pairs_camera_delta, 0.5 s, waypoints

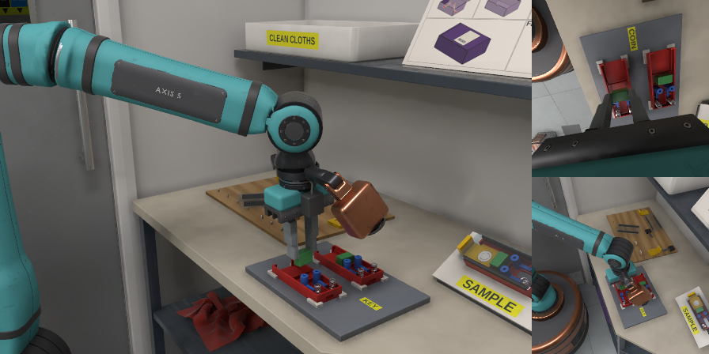R 62 121 930, 7 92 38, 82 -27 50, 29. Camera 482, -2 -95 -31

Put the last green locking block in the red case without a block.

position x=+0 y=+7 z=+1 rotation rx=-0.5 ry=+0.5 rz=+0.1 grip=-5
